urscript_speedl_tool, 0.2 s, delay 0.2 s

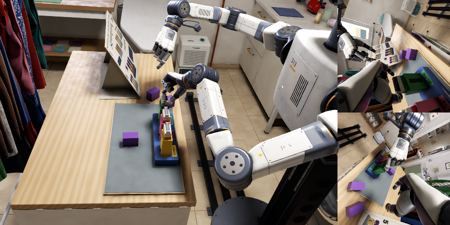R 12 568 1036, -38 93 4, -2 3 -100, 29, tips 15 17 125, 15 78 125, 7 44 74, -10 41 66, -22 39 60. L 45 634 885, -57 82 -3, 13 5 -99, 36, tips 15 -11 124, 15 -82 125, 7 -43 73, -10 -40 63, -21 -39 58. Base. Camera 796, 5 62 78, 100 -9 0

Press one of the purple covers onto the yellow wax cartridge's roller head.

speedl(in_tool([-0.014, 0.068, 0.016, 0.09, 0.01, 0.22]), a=5) # right
rq_move(119) # right
set_thumb([0.000, 0.000, 0.000]) # right
set_index([0.000, 0.000, 0.000]) # right
set_middle([0.000, 0.000, 0.000]) # right
set_ring([0.000, 0.000, 0.000]) # right
set_little([0.000, 0.000, 0.000]) # right
speedl(in_tool([-0.043, 0.057, -0.098, -0.03, 0.08, -0.01]), a=5) # left
rq_move(160) # left
set_thumb([0.000, 0.000, 0.000]) # left
set_index([0.000, 0.000, 0.000]) # left
set_middle([0.000, 0.000, 0.000]) # left
set_ring([0.000, 0.000, 0.007]) # left
set_little([0.000, 0.000, 0.000]) # left
set_base([0.000, 0.000, 0.00])
